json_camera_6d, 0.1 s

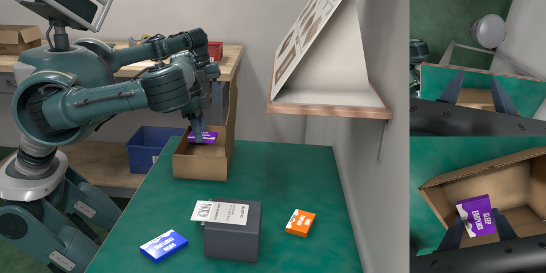R -11 -7 1199, 23 90 36, 18 -41 90, 51. L 15 -126 1420, 22 91 35, 96 -15 -22, 50. Base. Camera 568, -1 -92 -39
{"right": {"position": [-0.011, -0.007, 1.199], "rotation": [-0.956, 0.141, 0.257, 0.180, -0.408, 0.895], "gripper": 0.051}, "left": {"position": [0.015, -0.126, 1.420], "rotation": [0.149, -0.389, 0.909, 0.964, -0.149, -0.222], "gripper": 0.050}, "base": [0.000, 0.000, 0.000]}

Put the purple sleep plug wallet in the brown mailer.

{"right": {"position": [-0.006, -0.016, 1.225], "rotation": [-0.965, 0.138, 0.225, 0.154, -0.395, 0.906], "gripper": 0.048}, "left": {"position": [0.014, -0.126, 1.420], "rotation": [0.149, -0.388, 0.910, 0.964, -0.149, -0.222], "gripper": 0.050}, "base": [0.000, 0.000, 0.000]}
